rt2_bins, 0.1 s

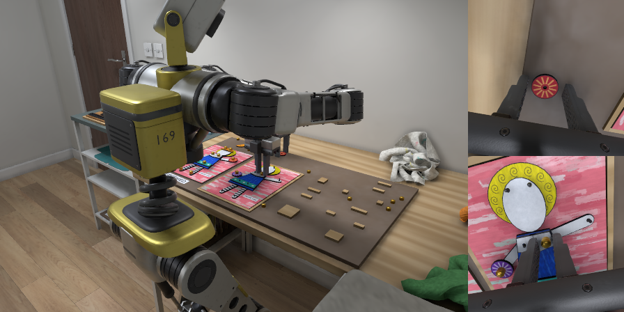R 355 29 47, 0 0 -100, 8 -100 0, 19. L 565 115 24, 0 0 -100, -100 -8 0, 46. Base. Camera -427 -668 555, 63 67 -40, 72 -70 -3

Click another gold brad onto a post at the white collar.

0 128 128 128 128 128 128 211 128 128 128 128 128 128 148 128 128 128
